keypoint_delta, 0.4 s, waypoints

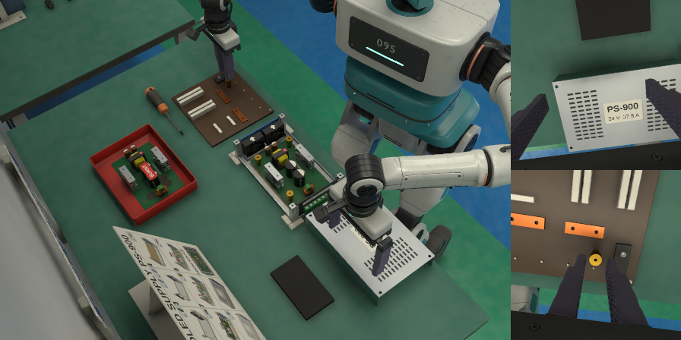R -177 1194 1199, 0 100 0, -55 0 83, 26. L 123 1099 576, 0 100 0, -57 0 82, 128. Base. Camera 1267, -6 81 58, 100 8 0

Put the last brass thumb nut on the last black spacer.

R501531500501500501500500500 L500500500 B500500500
